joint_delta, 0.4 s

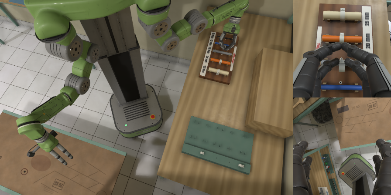R joints 40 -31 81 72 138 137 -128, 419 -421 137, 30 -2 -95, -72 -66 -21, 126, tips 18 -74 147, 18 74 147, -18 74 147, -18 -74 147. L joints 103 23 61 7 95 -158 28, 80 646 101, 47 -33 -82, -58 -82 0, 0, tips 18 5 146, 18 -8 146, -18 -12 147, -18 12 147. Torso joints 733. Base. Camera 701 24 1094, -41 6 -91, 28 96 -7

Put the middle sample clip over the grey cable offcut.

Rt500500500i500500500m500500500r500500500 L493491432563463539461500t500498499i500504498m500507497r500493497 B500500500
